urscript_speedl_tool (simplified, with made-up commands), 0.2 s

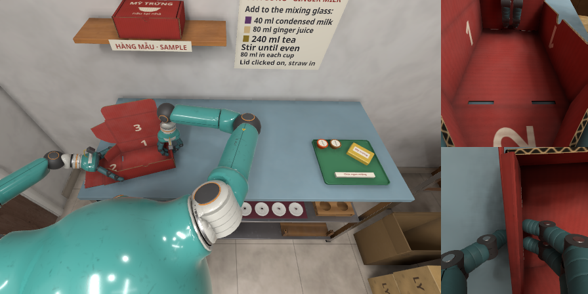R -208 804 571, -10 99 -3, -95 -10 -29, 14, tips 0 -15 144, 12 16 146, -12 16 146. L -410 807 506, 89 40 21, 24 -2 -97, 126, tips 0 82 142, 12 -88 140, -12 -83 142. Base. Camera 833, 2 80 60, 100 -2 0

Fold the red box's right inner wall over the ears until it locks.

right: speedl(in_tool([0.000, 0.013, -0.001, 0.05, 0.00, 0.00]), a=5)
right: rq_move(217)
right: set_thumb([0.000, -0.018, 0.004])
right: set_index([0.000, 0.016, 0.002])
right: set_middle([0.000, 0.017, 0.002])
left: speedl(in_tool([0.000, 0.000, 0.000, 0.00, 0.00, 0.00]), a=5)
left: rq_move(0)
left: set_thumb([0.000, 0.000, 0.000])
left: set_index([0.000, 0.000, 0.000])
left: set_middle([0.000, 0.000, 0.000])
set_base([0.000, 0.000, 0.00])
